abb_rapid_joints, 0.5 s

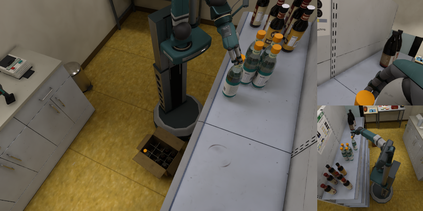R joints 13 -11 101 39 41, 555 -79 1515, 40 31 -86, 71 -70 9, 25, tips 15 27 124, 20 68 126, 4 65 125. Torso joints 820. Base. Camera 900 -599 2104, -49 21 -85, 53 84 -10
MoveAbsJ [12.9,-10.6,101.1,38.9,40.6], vmax, fine, tool0;
g_MoveTo 24.9;
Set_thumb [15.0,26.6,124.2];
Set_index [19.5,67.7,125.6];
Set_middle [4.2,65.3,125.3];
Set_torso [819.7];
Set_base [0.0,0.0,0.0];

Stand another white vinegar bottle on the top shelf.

MoveAbsJ [11.7,-10.4,102.3,37.6,40.3], vmax, fine, tool0;
g_MoveTo 9.7;
Set_thumb [19.5,58.5,112.2];
Set_index [19.6,44.4,117.5];
Set_middle [4.9,57.7,122.7];
